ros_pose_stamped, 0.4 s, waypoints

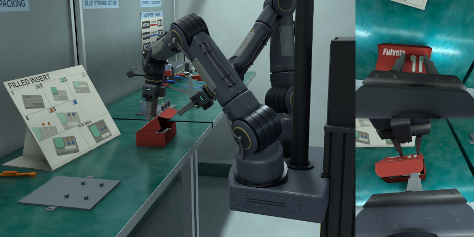R 405 -67 949, 80 13 -58, 16 -99 0, 0. L 512 -36 936, 12 2 -99, 16 -99 0, 50. Base. Camera -254 1451 1321, 39 -89 -23, -92 -40 -3
right_pose: {position: {x: 0.4053, y: -0.0673, z: 0.9494}, orientation: {x: -0.887, y: -0.070, z: -0.455, w: 0.035}}
right_gripper: {position: 0.0000}
left_pose: {position: {x: 0.5123, y: -0.0361, z: 0.9356}, orientation: {x: -0.995, y: -0.082, z: -0.062, w: 0.004}}
left_gripper: {position: 0.0499}
base: {forward: 0.0000, left: 0.0000, turn_left: 0.000}

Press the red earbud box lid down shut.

right_pose: {position: {x: 0.4198, y: -0.0643, z: 0.9296}, orientation: {x: -0.885, y: -0.070, z: -0.460, w: 0.038}}
left_pose: {position: {x: 0.5105, y: -0.0364, z: 0.9338}, orientation: {x: -0.995, y: -0.080, z: -0.060, w: 0.006}}
base: {forward: 0.0000, left: 0.0001, turn_left: 0.000}
